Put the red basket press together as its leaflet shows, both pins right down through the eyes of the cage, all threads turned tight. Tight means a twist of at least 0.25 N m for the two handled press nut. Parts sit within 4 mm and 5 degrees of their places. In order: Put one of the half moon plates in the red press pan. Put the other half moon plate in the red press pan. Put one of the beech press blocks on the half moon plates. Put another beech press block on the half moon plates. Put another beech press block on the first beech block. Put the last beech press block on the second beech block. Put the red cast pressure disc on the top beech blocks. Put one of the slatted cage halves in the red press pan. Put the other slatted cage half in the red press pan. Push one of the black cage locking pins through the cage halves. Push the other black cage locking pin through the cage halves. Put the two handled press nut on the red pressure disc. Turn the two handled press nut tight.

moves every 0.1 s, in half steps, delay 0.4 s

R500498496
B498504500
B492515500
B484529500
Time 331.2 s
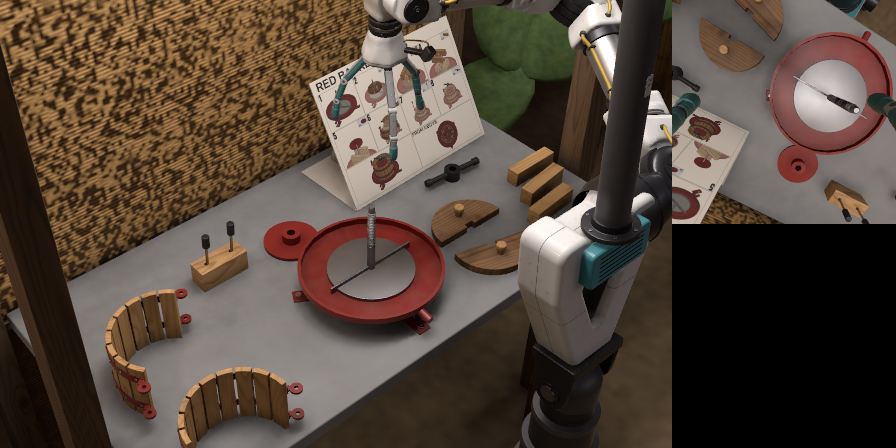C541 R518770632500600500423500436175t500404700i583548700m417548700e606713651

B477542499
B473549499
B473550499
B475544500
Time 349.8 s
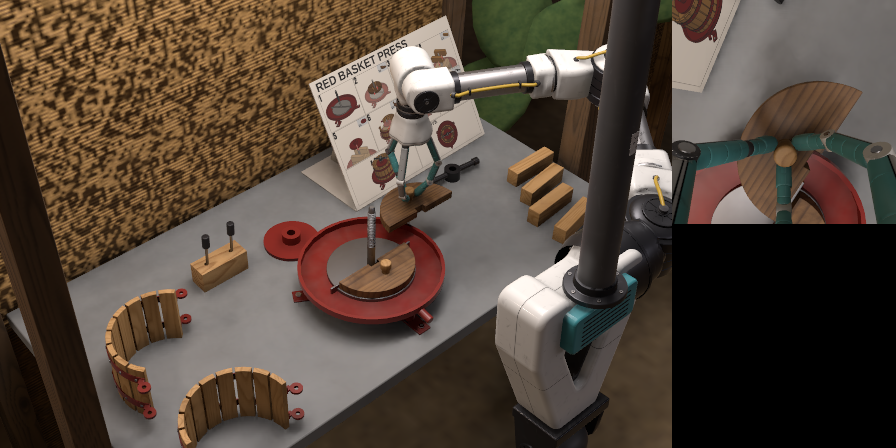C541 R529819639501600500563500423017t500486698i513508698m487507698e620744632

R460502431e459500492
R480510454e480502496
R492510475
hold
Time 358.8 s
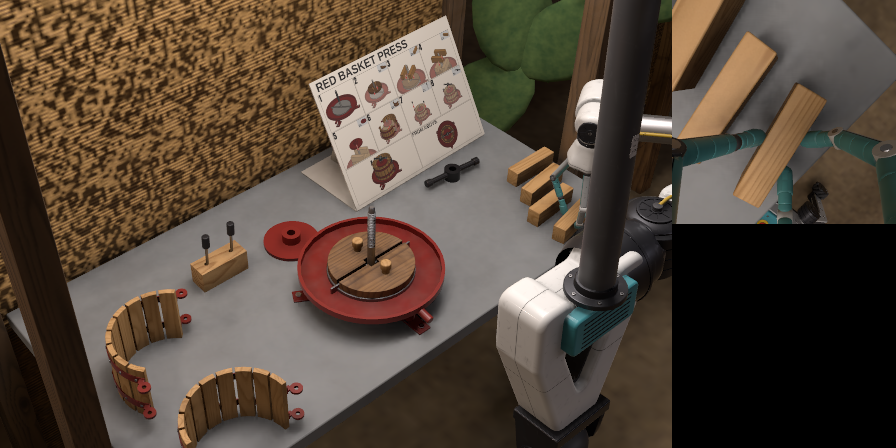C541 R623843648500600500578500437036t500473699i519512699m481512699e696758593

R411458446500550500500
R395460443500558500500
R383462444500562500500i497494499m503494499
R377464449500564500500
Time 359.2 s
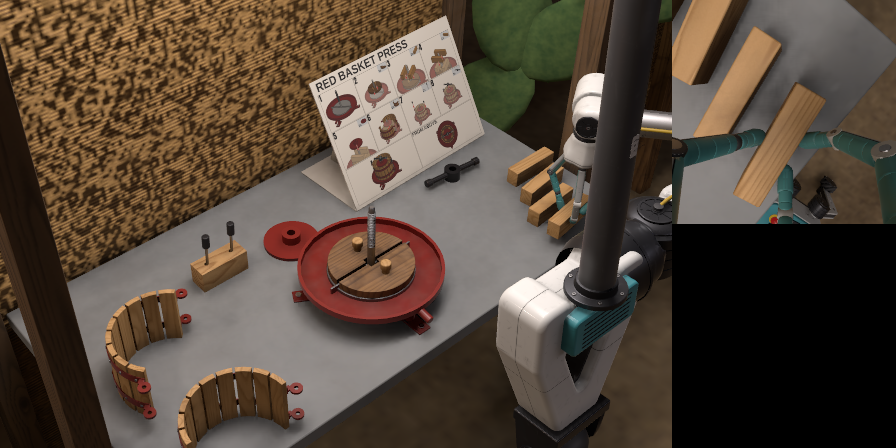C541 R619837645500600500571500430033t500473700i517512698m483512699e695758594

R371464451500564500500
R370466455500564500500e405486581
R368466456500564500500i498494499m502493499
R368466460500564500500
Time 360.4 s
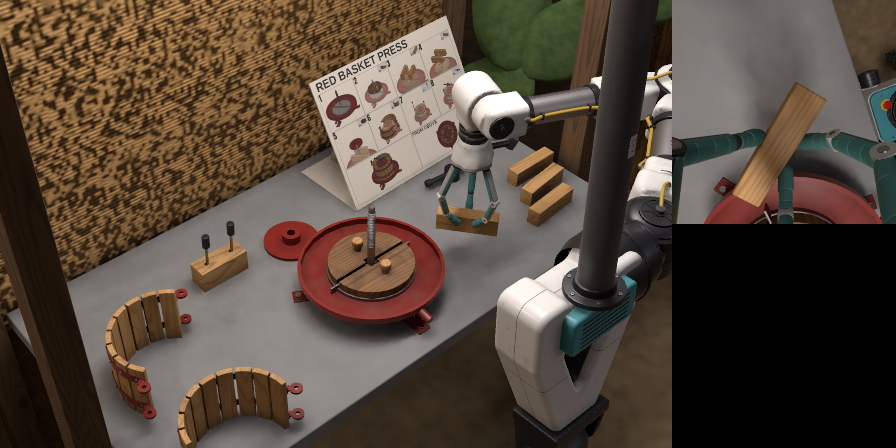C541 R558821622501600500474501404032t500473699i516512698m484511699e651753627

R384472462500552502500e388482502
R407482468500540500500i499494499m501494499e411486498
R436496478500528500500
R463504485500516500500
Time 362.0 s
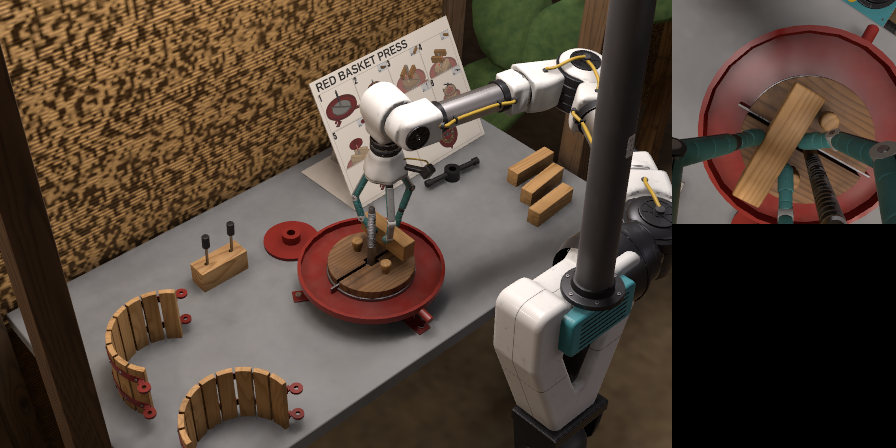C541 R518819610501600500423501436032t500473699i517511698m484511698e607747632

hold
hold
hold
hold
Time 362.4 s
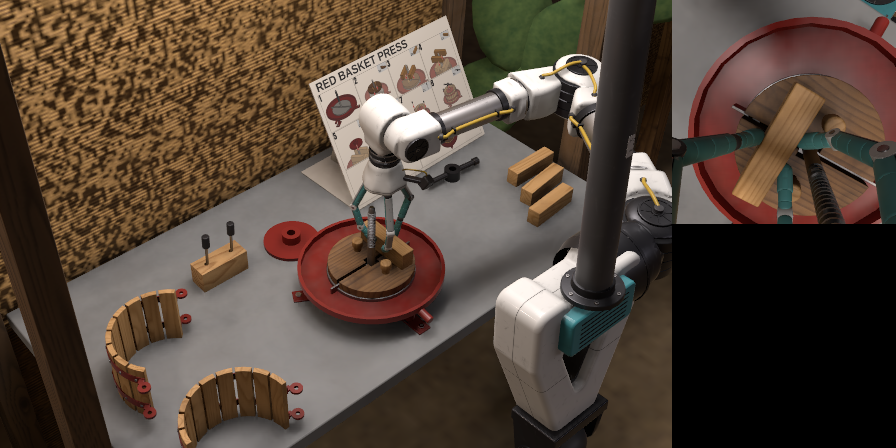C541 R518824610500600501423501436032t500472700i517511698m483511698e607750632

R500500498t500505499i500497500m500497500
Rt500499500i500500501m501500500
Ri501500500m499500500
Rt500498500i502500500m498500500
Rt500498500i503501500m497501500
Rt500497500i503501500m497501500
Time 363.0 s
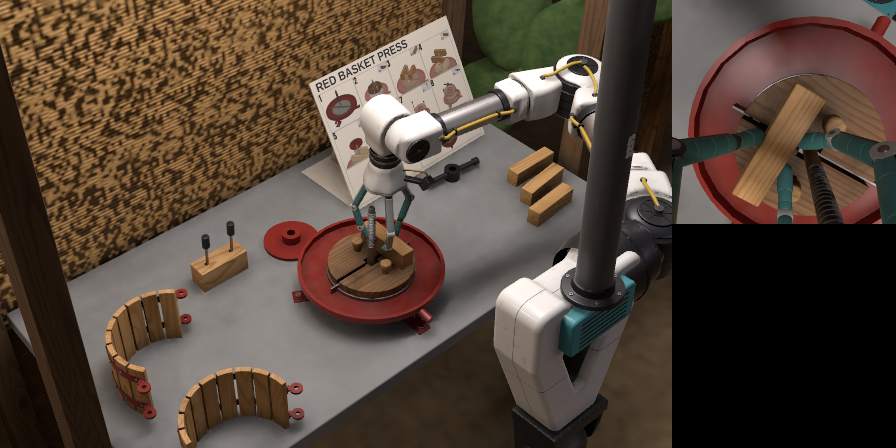C541 R518824610500600501423501436033t500472700i517511698m483511699e607750632

Rt500495500i509504500m491504500
Rt500497500m492504501
Rt500499500i507503501m493503501
Rt500501500
R500490496
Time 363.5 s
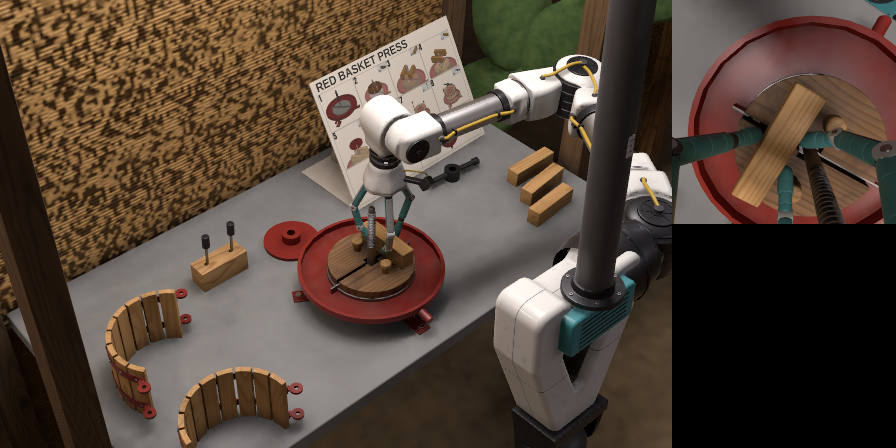C541 R518824610500600501423501436039t500469700i519513699m481513699e607750632

R500478496t500501500
R500466496
R502460498
R508462501
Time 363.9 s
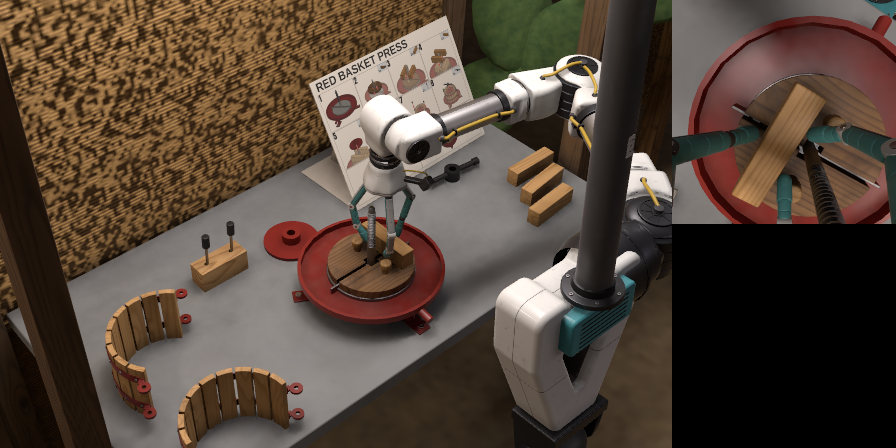C541 R518824610500600501423501436053t500466700i528517699m472516700e607750632

R519470508500498500500
R529480513500496498500
R534490517500494498500e540494502
R538494521500494500500
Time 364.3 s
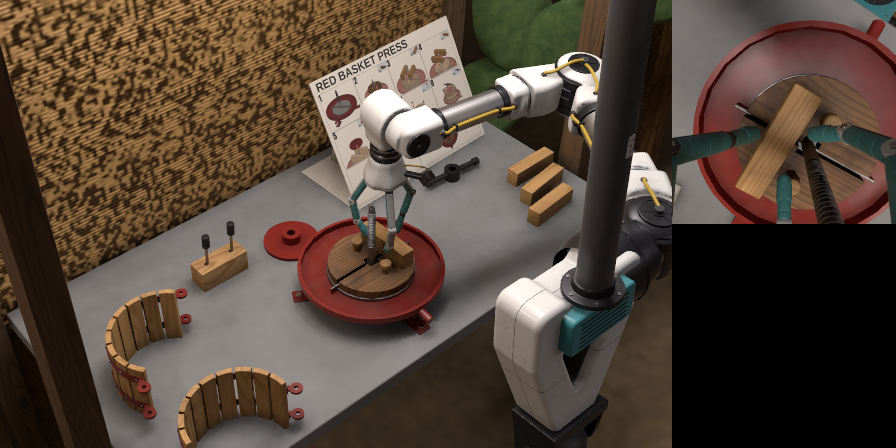C541 R518820610500600501423501436053t500467700i528517700m472516700e607748632

R542500522500492500500
R557502529500490500500
R576508541500486500500
R601510555500482500500
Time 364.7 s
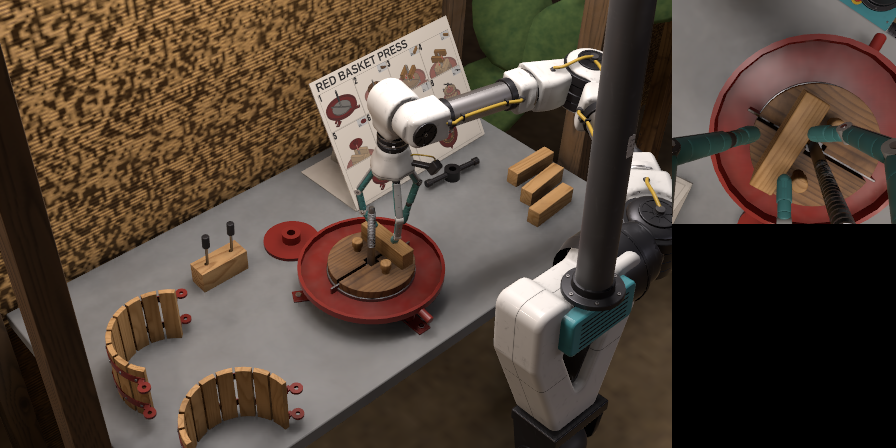C541 R522817613500600501424501435053t500467700i528517700m472516700e611747632

R622514567500478500500e635520484
R637518574500474498500e644518473
R643522578500472498500
R645522577500472498500
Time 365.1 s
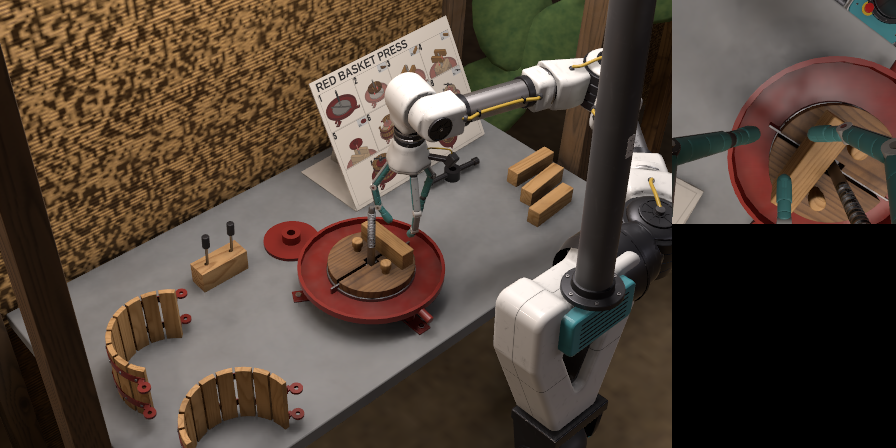C541 R531817618500600501428501430053t500467700i528517700m472516700e621748632

R645524577500472500500
R646524579500472500500
R644522580502472498500
R646522579502472498500
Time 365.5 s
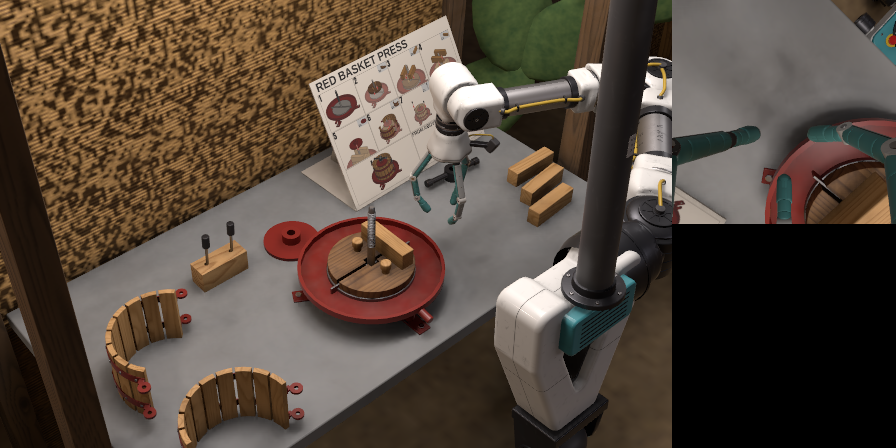C541 R552820630500600501439500421053t500467700i528517700m472516700e644751629

R645520577502472498500
R641518576500474498500
R631516571502476498500
R608516559502480500500
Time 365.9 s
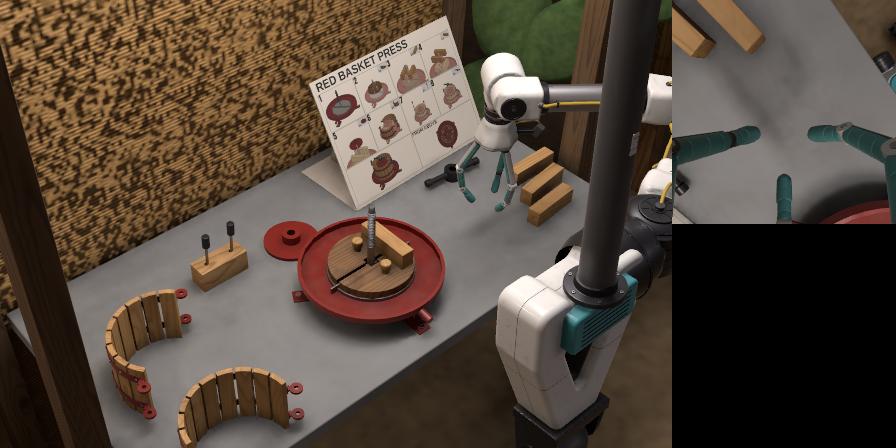C541 R576825644499600500452500412053t500467700i528517700m472516700e666755620

R576522539502486500500
R544520522
R521514508500496498500
hold
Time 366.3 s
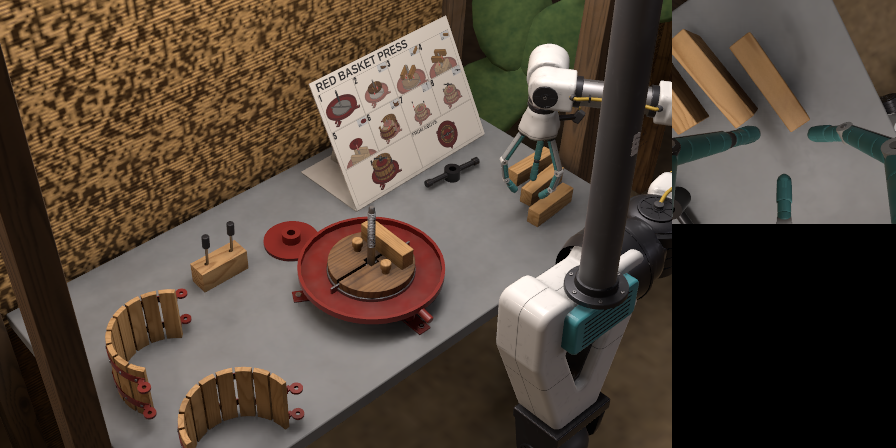C541 R600828658500600500466500406053t500467700i528517700m472516700e679756611

hold
hold
R498518496502500500500
R498540496
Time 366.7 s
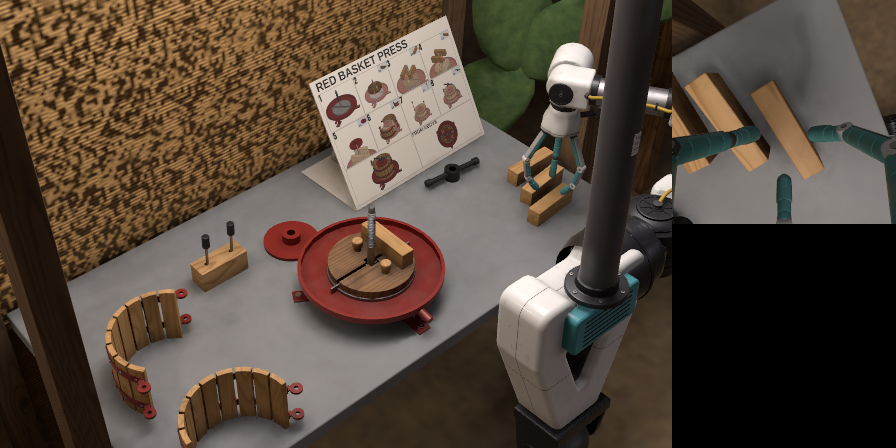C541 R610832664499600500472500404053t500467700i528517700m472516700e684757607

R498556496
R500554498
R500536498
hold
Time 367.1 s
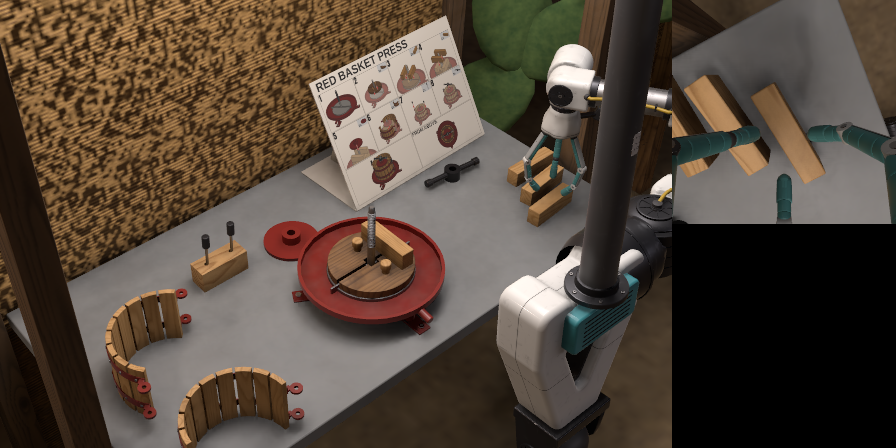C541 R611834664500600500473500404053t500467700i528517700m472516700e683757607

hold
hold
hold
Rt500506500i495497500m505497500
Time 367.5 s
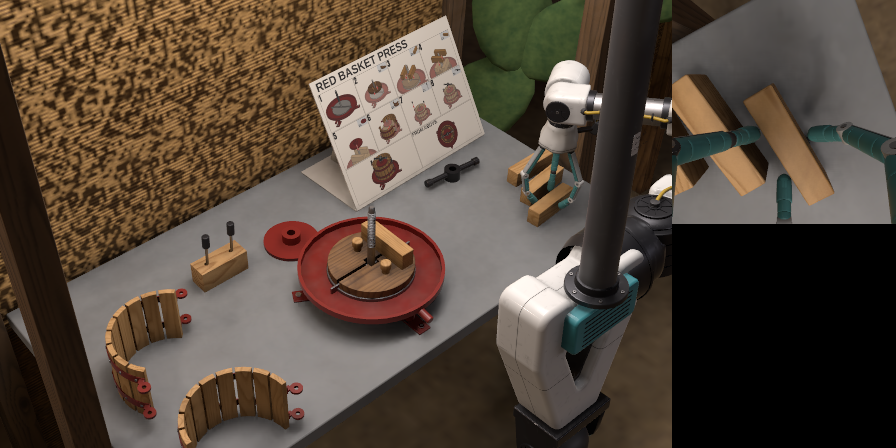C541 R610842664500600500473500404053t500467700i528517700m472516700e683758607

Rt500511500i490494500m510494500
Rt500512500i490494500m510494500
Rt500501499i498499499m502499499
Rt500503498i493496497m505498498
Rt500503498i492495497
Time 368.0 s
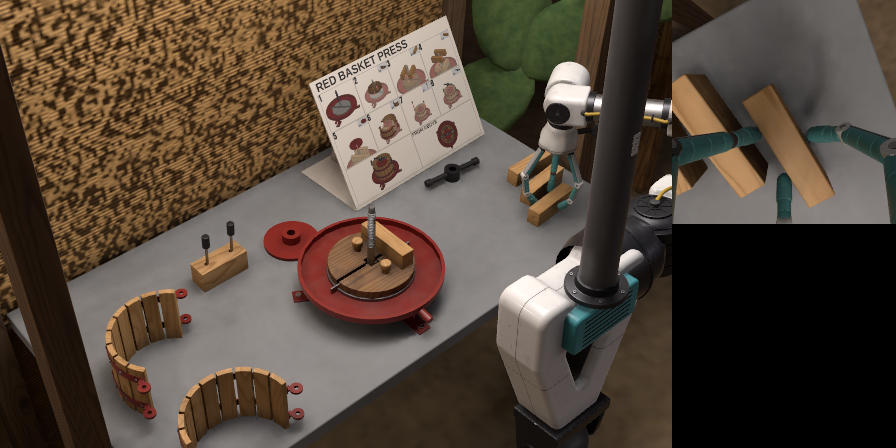C541 R610843664500600500473500404046t500471700i526515700m475515700e683758607

R495488492t500507498i490494497m507497498
R489472485t500506499
R471456468500502500500i490494497
R451448444500506500500t500503500m506501499
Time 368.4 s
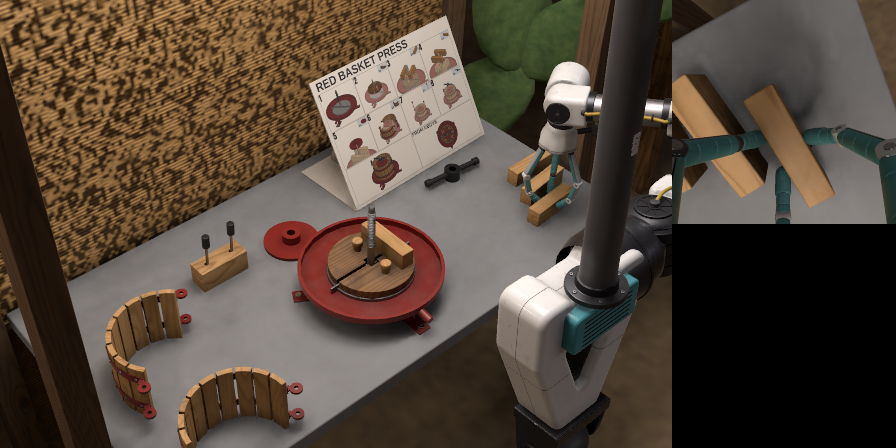C541 R610843664500600500473500404037t500476699i523514699m479510699e683758607

R427446420500508500500
R407448398500510500500
R395452385500510500500m506502499
R389456377500512500500
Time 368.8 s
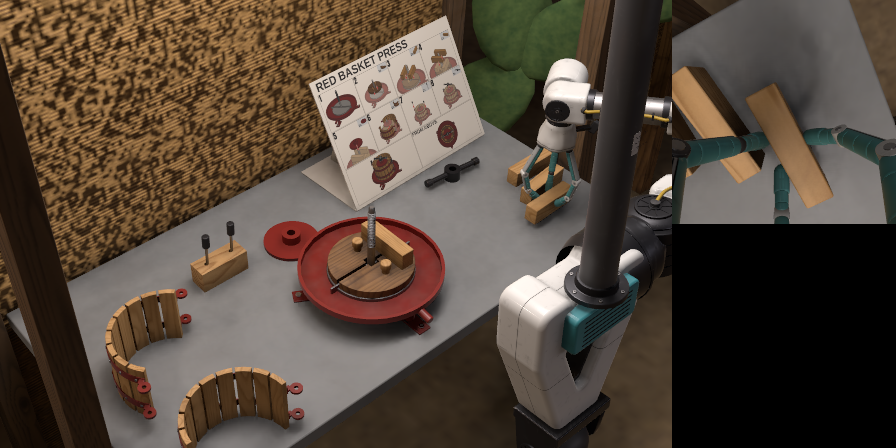C541 R608839661500600501472500404034t500478698i523514699m481508698e683758607

R387458376498512498500e440494547
R387460376498514500500e422488553
R385460378498516500500e415482556
R385464378498516500500
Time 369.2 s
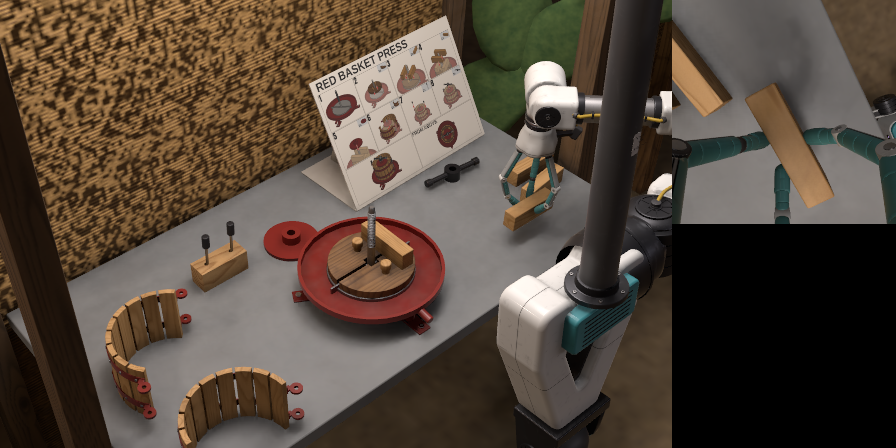C541 R593831645500600501467501406034t500478699i524514699m481509698e680757610

R383462382498518500500
R381466382498520500500
R378466388500526500500i490493497m506502499e356478549
R376468393500530500500
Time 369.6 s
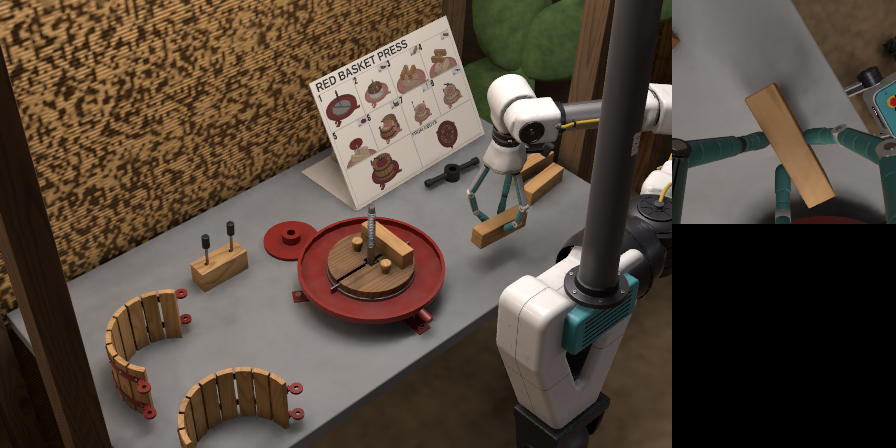C541 R574824624500600501459501409034t500479699i524514699m482509698e667756619

R373468401500534500500
R370470411498540502500
R367474429498550502500
R367478450498562502500t500503499m505498499e363478494
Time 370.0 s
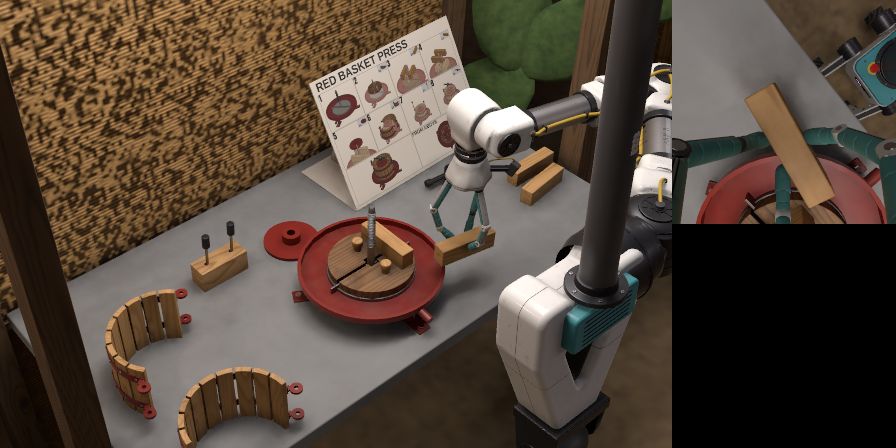C541 R554819605501600501448501415034t500479699i524514699m482510698e644753629

R373482471500572502500
R385488492500582502500
R401490513500592502500
R418492529500600502500
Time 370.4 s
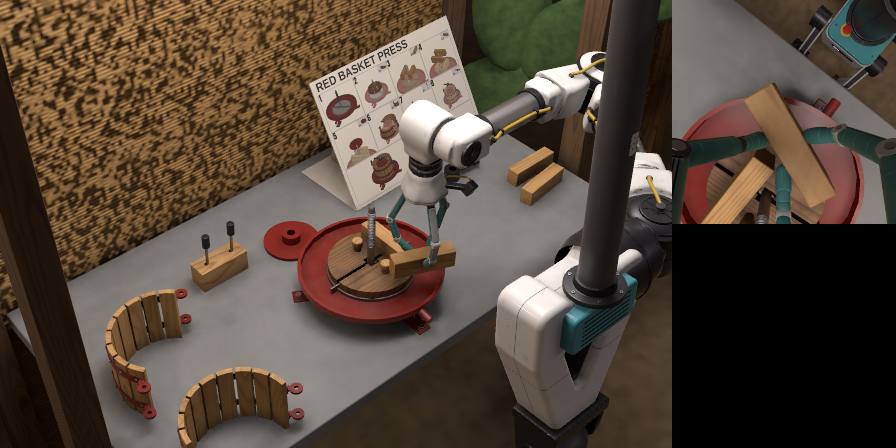C541 R532815591501600501429501430034t500479699i524514699m482510698e616749632

R439494540502600502500m505501499
R458498544502596502500e481492494
R473502539502580502500e496496498
R484510527500560502500e500502500
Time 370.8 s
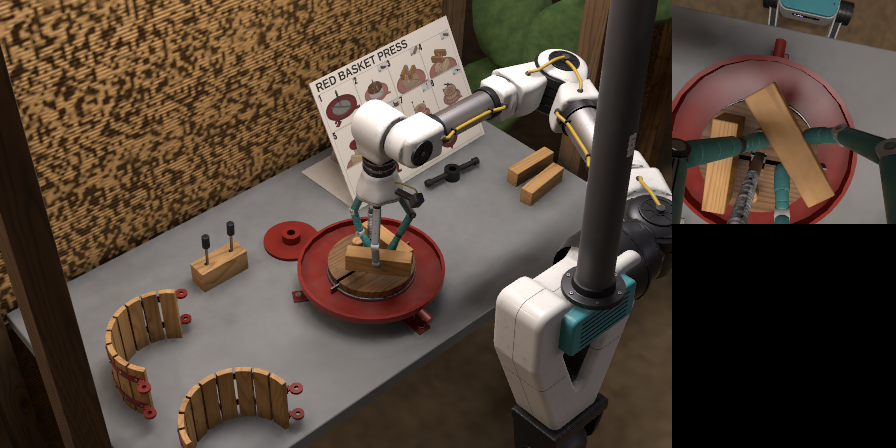C541 R513813590501600500404501471033t500479698i524514699m482508698e596746630

R491514517500536502500e504506502
hold
Rm506502498
R500498496502502500500
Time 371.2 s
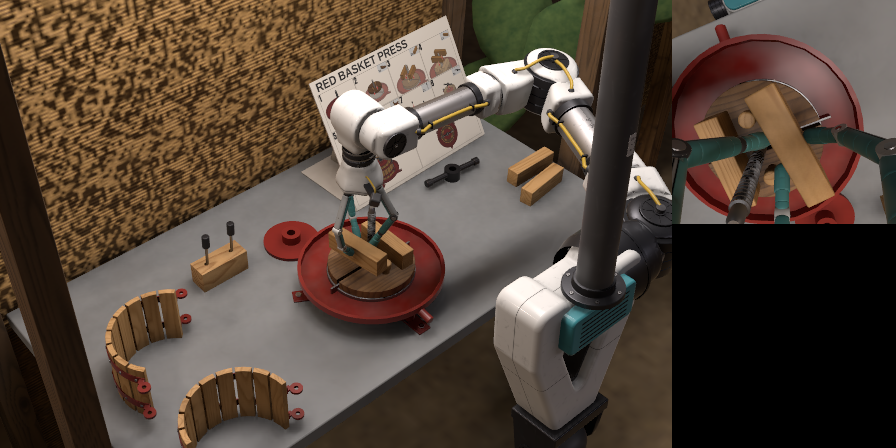C541 R506813597501600500403501523033t500479698i524514699m482508698e591744628

hold
hold
hold
hold
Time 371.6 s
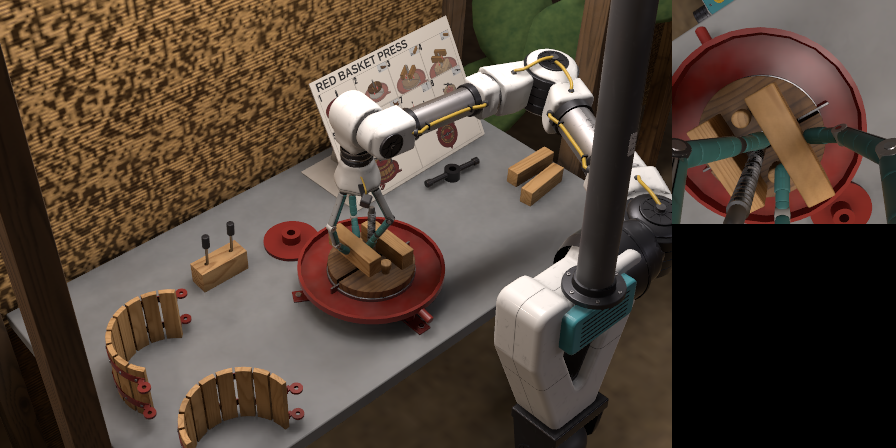C541 R505815599501600500406501534033t500479698i524514699m482509698e592745628

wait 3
R502498496
hold
hold
Ri490493497m505502499
hold
R500498498
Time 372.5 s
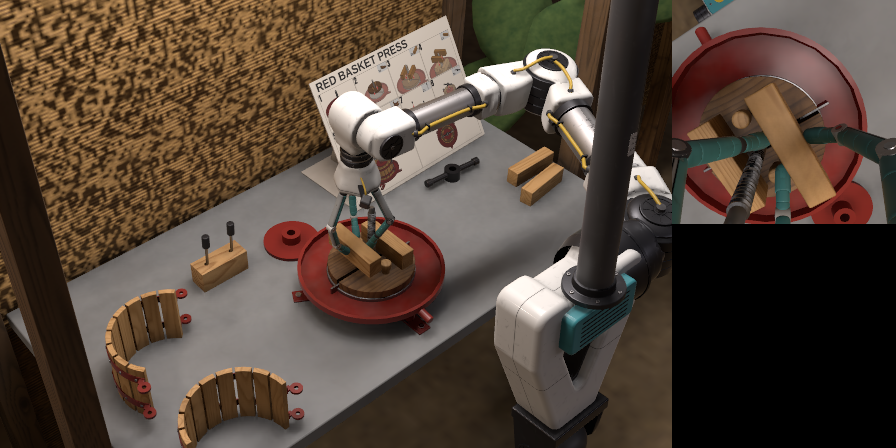C541 R505815599501600501406501534033t500479698i524514699m482509698e591745628

R500508498498500500500i489494497m504499499
R500520500496500500500
R500532500494500501500
R500538502494498501500
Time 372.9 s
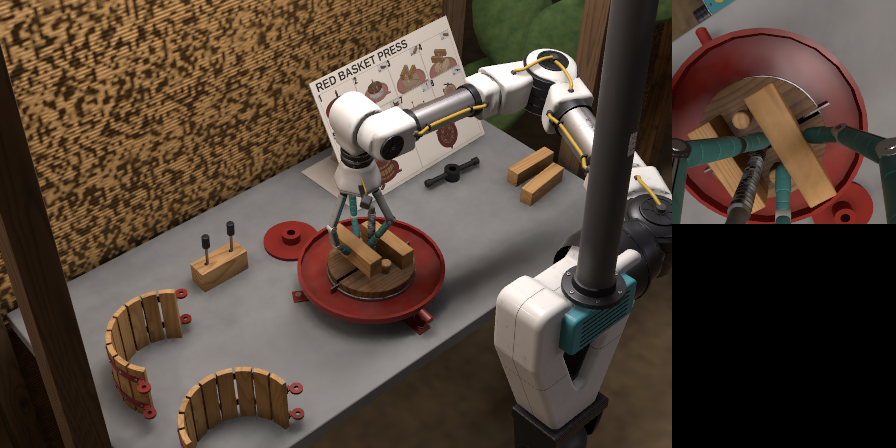C541 R505815599501600501406501534033t500479698i525513699m483509698e591745628

R500536502
R500530500
R500518498
hold
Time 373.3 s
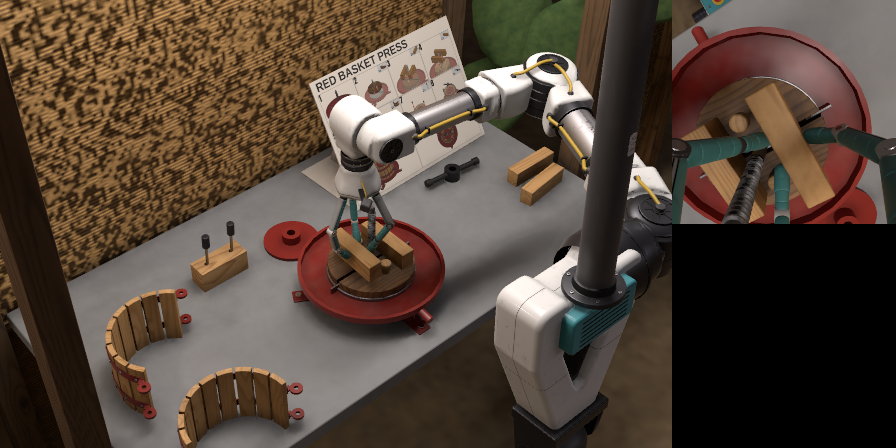C541 R505819599501600498406501534033t500479698i524514699m482508698e592747629

Rm506501499
hold
hold
Rt500501500i495496499m503500500
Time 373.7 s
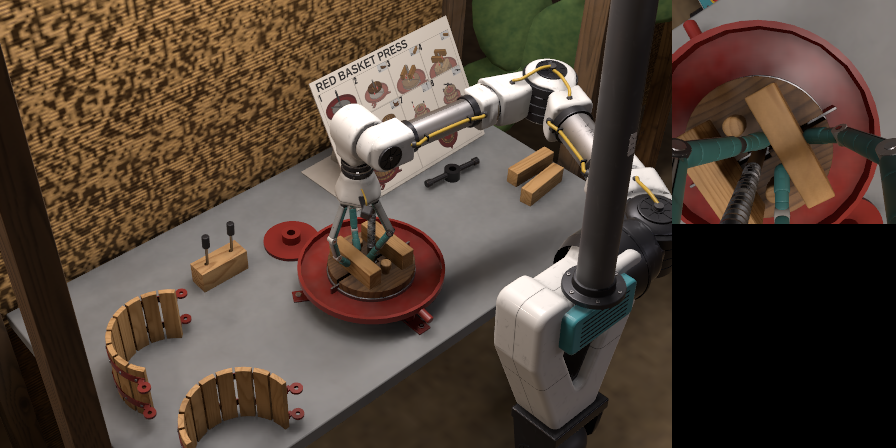C541 R505824600501600497406502533033t500479698i524514699m482508698e593750629

Rt500499500i500500501m500499500
Ri501500500m499500500
Rt500498500i501501500m498501500
Rt500498500i502501499m498502500
Rt500497500m497502500
Rt500492501i505503500m493505501
Rt500492501i503502500m493506501
Ri501500500
Rm497503501
R500486498t500499500
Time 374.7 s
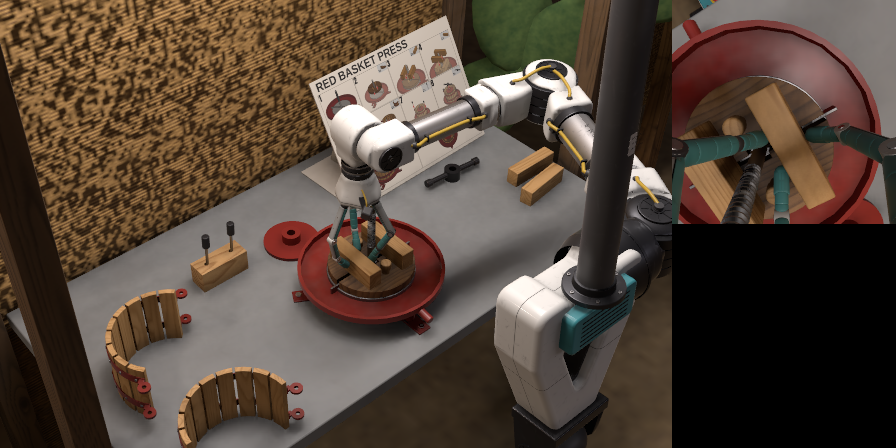C541 R505824599501600497406502533039t500476698i527515699m479509698e593751629

R500466498i499500500
R498432498500502500500m500501500
R495396494
R493370495500506500500e495432490
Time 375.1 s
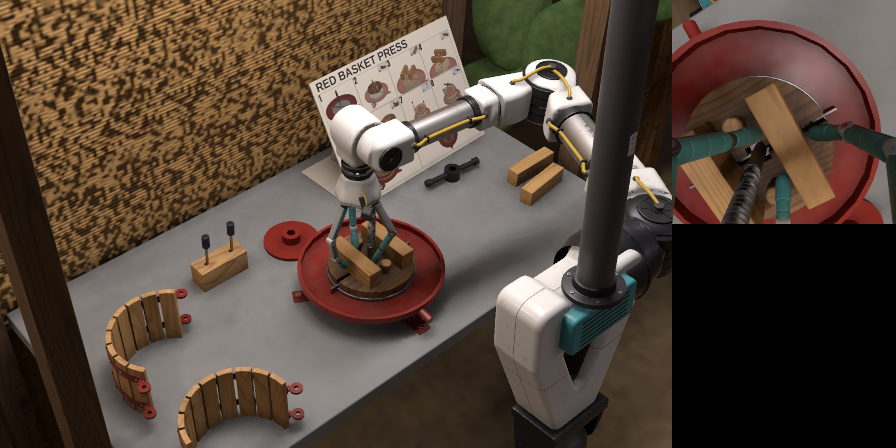C541 R505824599501600497406502533052t500468699i529517699m472515699e593751629

R497362494500510500500
R513376509500514500500
R537398531500516500500
R569430558502516500500
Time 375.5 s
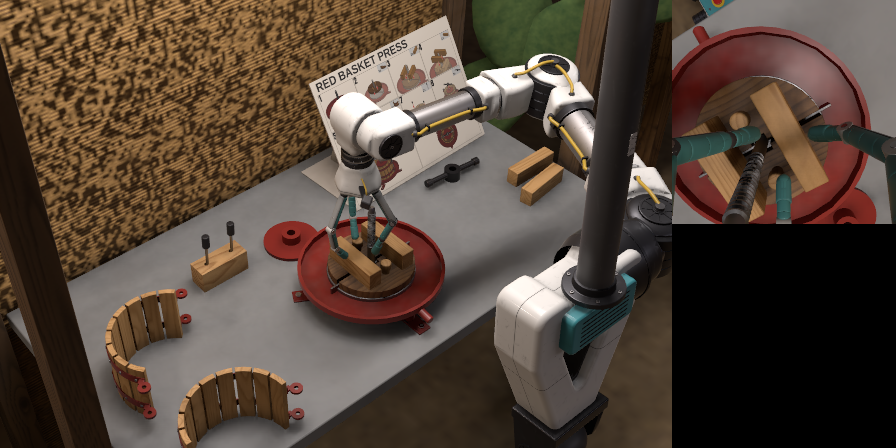C541 R505815600500600497406502534053t500467699i529517699m472516700e592746629

R600462582502516500500e608490517
R621492596502516500500
R629516601500516498500
R631534601500514498500
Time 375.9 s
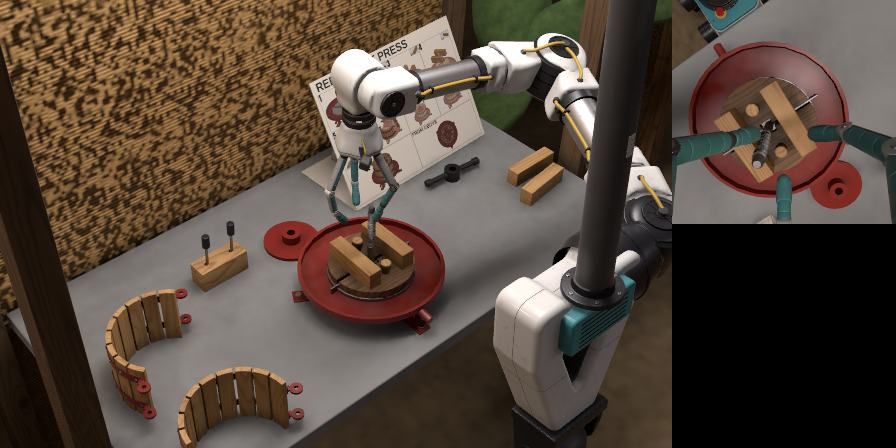C541 R507794601500600497409501540053t500467699i529517699m472516700e594736627

R629546599502514498500
R629554597502512498500e636544492
R631556593502512498500e629538483
R629560593502510498500
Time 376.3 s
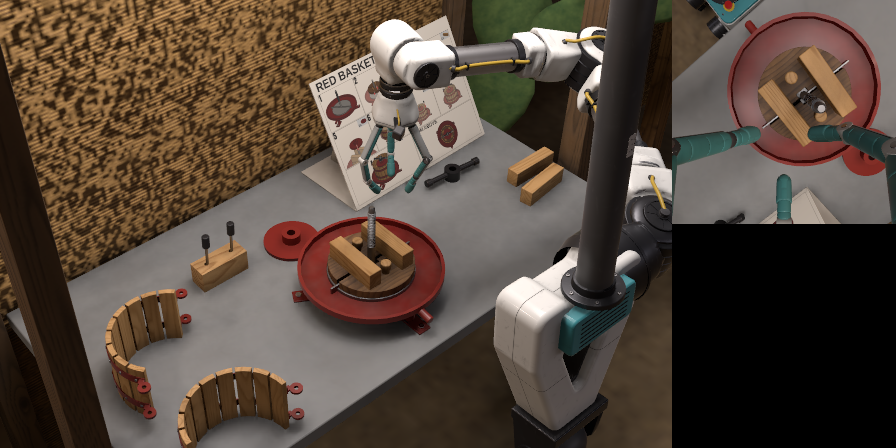C541 R524791616499600498413500549053t500467699i529517699m472516700e614736630

R629560591502510500500
R629562593502510500500
R629562593502512500500
R629562593502512498500
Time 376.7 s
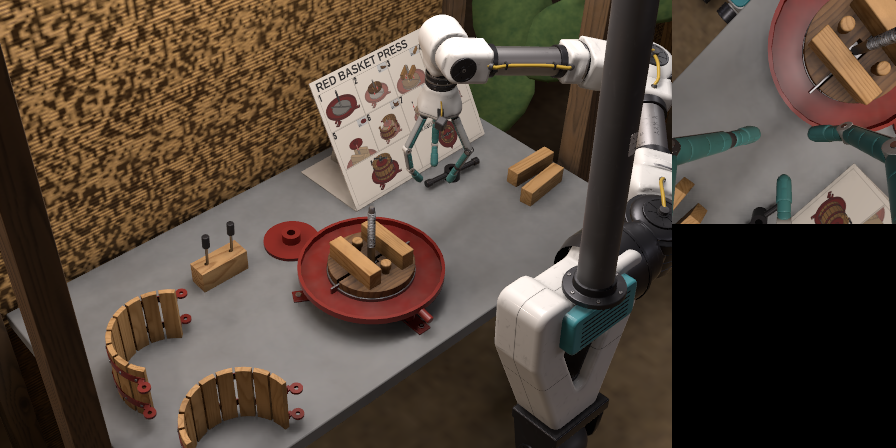C541 R546800634499600498417501555053t500467699i529517699m472516700e637743630

R629562593502512498500
R629560593502510498500e571520462
R631560593504510500500e561518464
R625558591504510500500e549512470
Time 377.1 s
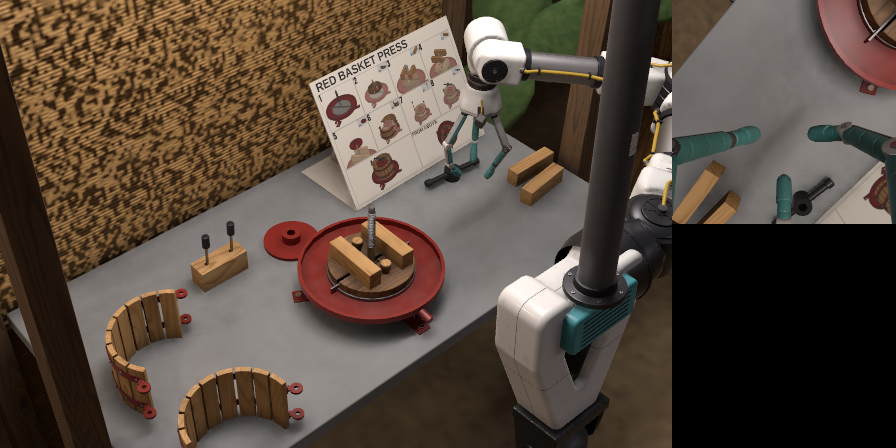C541 R568810650499600498420501560053t500467699i529517699m472516700e655750625

R618556584
R594550568502506498500
R566544546502504498500
R541532527
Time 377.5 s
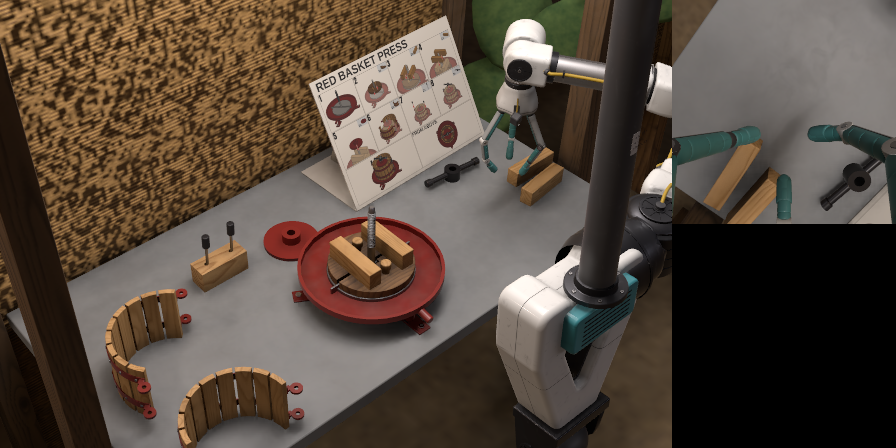C541 R589821667499600498424501565053t500467699i529517699m472516700e668754619

hold
R506506501502502500500
hold
hold
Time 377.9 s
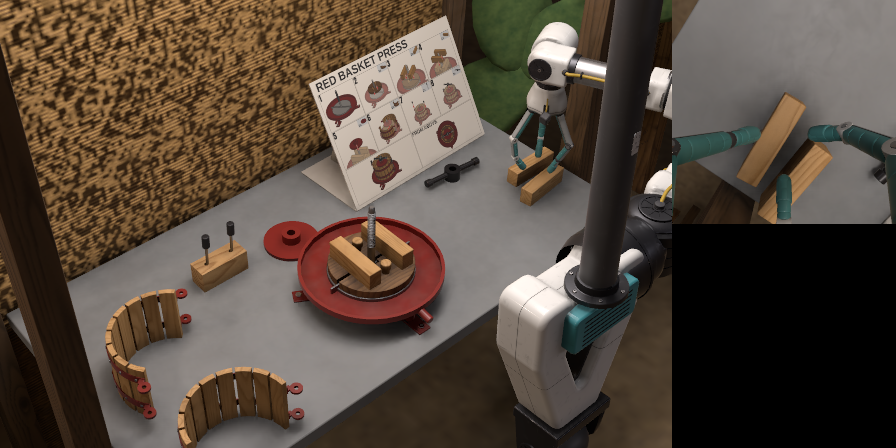C541 R606830679500600498427501568053t500467699i529517699m472516700e673756616

hold
hold
hold
R498494498
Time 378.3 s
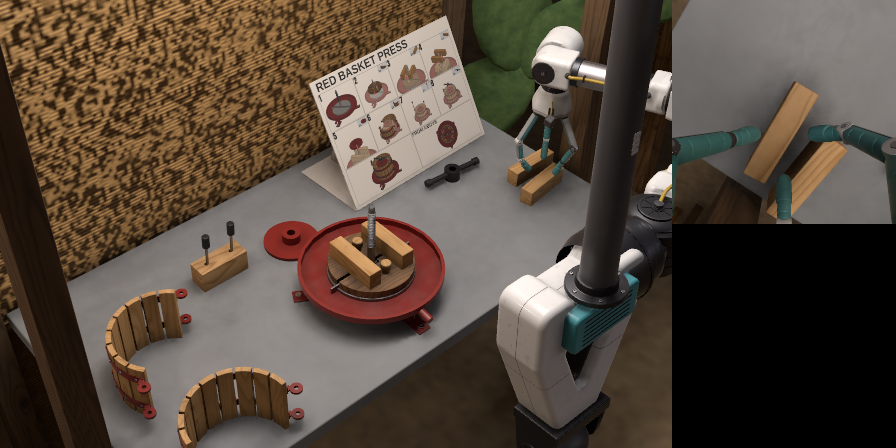C541 R609833681500600499428501569053t500467699i529517699m472516700e673757615

hold
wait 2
R499518494
R501538494502498500500
R501554494
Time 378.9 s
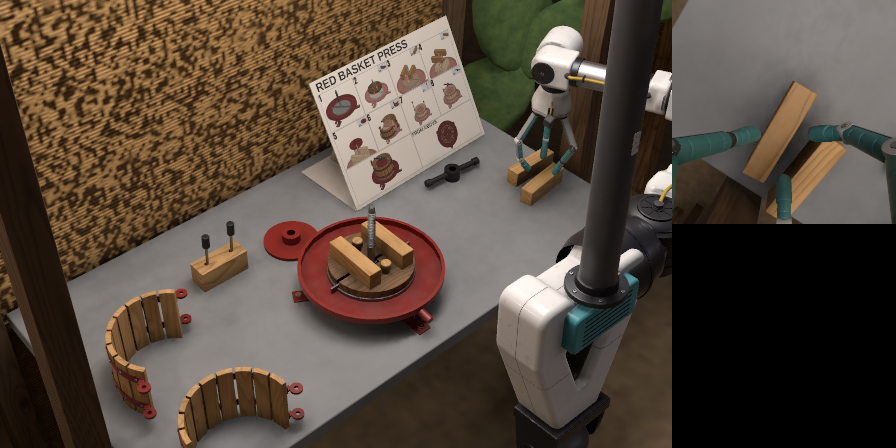C541 R608833681500600499428500569053t500467699i529517699m472516700e673757615

R502552496
R500536496
hold
hold
hold
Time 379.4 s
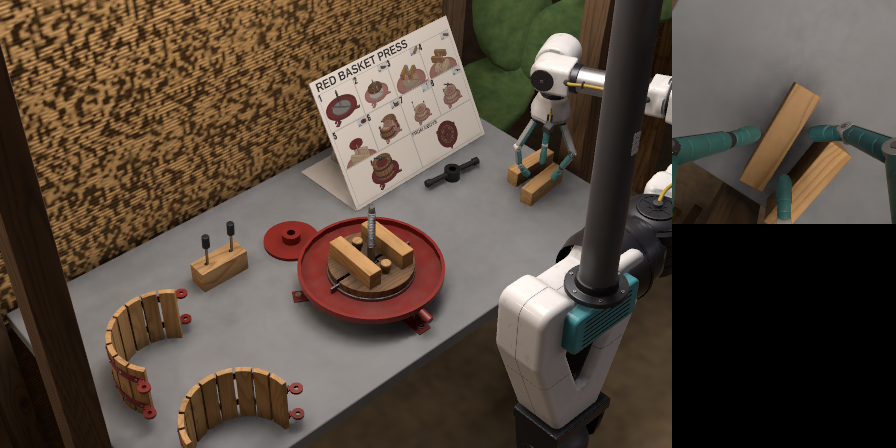C541 R608838681500600500427500569053t500467699i529517699m472516700e673758615

hold
Rt500505500i496497500m505497500
Rt500511500i491495500m510494500
Rt500512500i490494500m510494500
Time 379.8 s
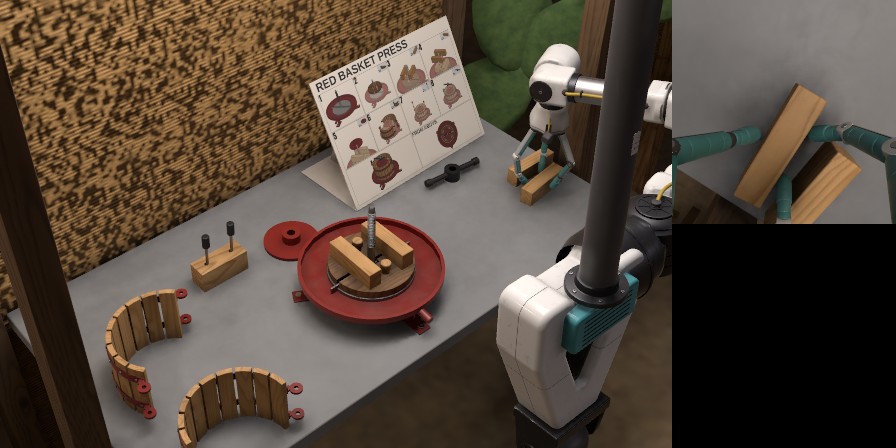C541 R608843681500600500427500568053t500467699i529517699m472516700e673759615

Rt500500499i499500500m501499500
Rt500504498i498497498m503496498
Rt500506497i496495497m505495497
R495488492t500509498i495494498m506494497
R489470485m504495498
